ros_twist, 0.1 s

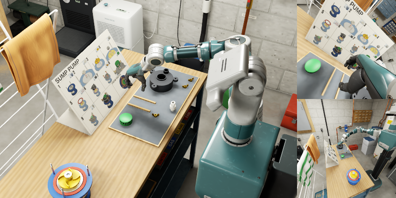R 573 -397 131, -6 0 -100, 100 -3 -6, 52, tips 15 14 124, 24 80 126, 6 80 125, -10 40 66, -21 39 60. Base. Camera -16 620 1194, 33 -64 -70, -89 -45 -1

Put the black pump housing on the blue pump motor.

twist: {linear: {x: 0.004, y: -0.252, z: -0.041}, angular: {x: 0.02, y: 0.01, z: 0.24}}
gripper: {position: 0.052}
thumb: {thumb_x: 0.000, thumb_y: 0.000, thumb_z: 0.000}
index: {index_x: 0.000, index_y: 0.000, index_z: 0.000}
middle: {middle_x: 0.000, middle_y: 0.000, middle_z: 0.000}
ring: {ring_x: 0.000, ring_y: 0.000, ring_z: 0.000}
little: {little_x: 0.000, little_y: 0.000, little_z: 0.000}
cmd_vel: {linear: {x: 0.000, y: 0.000}, angular: {z: 0.00}}
